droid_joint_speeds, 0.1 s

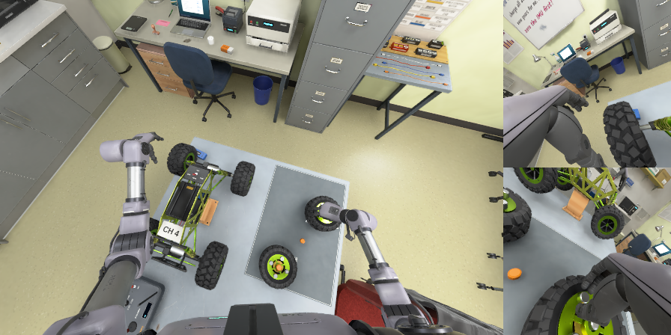R joints -19 30 90 68 -56 -76, 286 -367 862, 0 -1 -100, 52 86 -1, 25, tips 15 27 124, 22 67 125, 5 67 125, -11 40 66, -27 37 60. L joints 21 22 82 23 -67 -3, 592 424 1073, 0 0 -100, -100 0 0, 96, tips 15 12 123, 26 -105 124, 5 -106 125, -16 -106 122, -40 -102 103. Torso joints 686. Base. Camera 216 -2 1773, 36 -1 -93, -4 -100 0

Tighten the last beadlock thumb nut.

[0.74, -0.28, -0.60, -0.47, -1.55, -1.71, 0.73, 0.000, 0.000, 0.000, 0.000, 0.000, 0.000, 0.000, 0.000, 0.000, 0.000, 0.000, 0.000, 0.000, 0.000, 0.000, 0.01, 0.00, -0.01, 0.00, 0.00, 0.00, 0.00, 0.000, 0.000, 0.000, 0.000, 0.000, 0.000, 0.000, 0.000, 0.000, 0.000, 0.000, 0.000, 0.000, 0.000, 0.000, 0.000, 0.000, 0.000, 0.00]
